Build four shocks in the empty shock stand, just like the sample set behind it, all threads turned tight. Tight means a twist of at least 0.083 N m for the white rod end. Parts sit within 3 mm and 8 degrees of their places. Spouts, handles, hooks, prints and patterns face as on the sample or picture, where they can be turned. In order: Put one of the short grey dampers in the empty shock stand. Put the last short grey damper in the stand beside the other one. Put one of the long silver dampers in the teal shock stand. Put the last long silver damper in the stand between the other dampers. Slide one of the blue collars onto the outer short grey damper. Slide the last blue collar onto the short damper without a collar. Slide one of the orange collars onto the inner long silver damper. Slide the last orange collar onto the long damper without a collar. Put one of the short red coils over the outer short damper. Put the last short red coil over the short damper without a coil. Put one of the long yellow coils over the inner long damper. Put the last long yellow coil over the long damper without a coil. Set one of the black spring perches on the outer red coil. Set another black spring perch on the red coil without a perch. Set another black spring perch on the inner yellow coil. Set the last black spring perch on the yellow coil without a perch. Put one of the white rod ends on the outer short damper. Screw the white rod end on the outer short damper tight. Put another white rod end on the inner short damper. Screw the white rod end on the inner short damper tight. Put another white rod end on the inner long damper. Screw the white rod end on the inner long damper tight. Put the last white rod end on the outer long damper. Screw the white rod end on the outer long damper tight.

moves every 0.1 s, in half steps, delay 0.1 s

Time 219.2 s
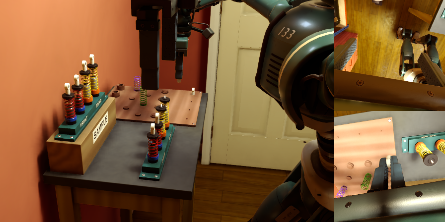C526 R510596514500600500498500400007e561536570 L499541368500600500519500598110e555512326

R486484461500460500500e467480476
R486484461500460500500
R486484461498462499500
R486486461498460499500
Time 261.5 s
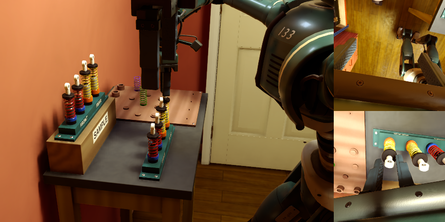C526 R501601494499600499529500404024e542536557 L499541368500600500519500598110e555512326

R499502502501384498500e499506502
R500500500500382500500
R500500500500396500476
R500500500500454500500
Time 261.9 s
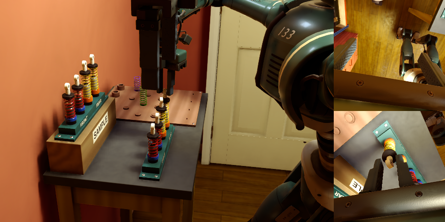C526 R501601494500600500591500458024e541538558 L499541368500600500519500598110e555512326

R500500500500522500500
R500500500500576500500e501490498
R500500500500604500500
R500500500499614502500
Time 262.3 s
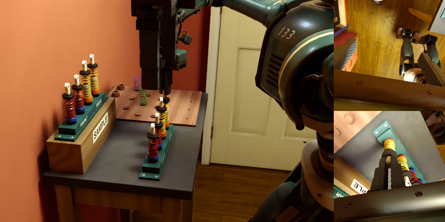C526 R501601495500600500579500439007e541538558 L499541368500600500519500598110e555512326

R500500500499616502500
R500500500499618502500e503488499
R500500500500616500500
R500500500500616500500
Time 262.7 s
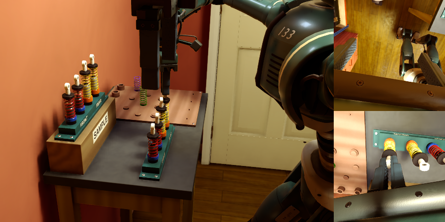C526 R501601495500600499508499400007e542536558 L499541368500600500519500598110e555512326

R498500499499618502500e502486496
R498500499499618502500
R500500500499616502500
R499500502499616502500
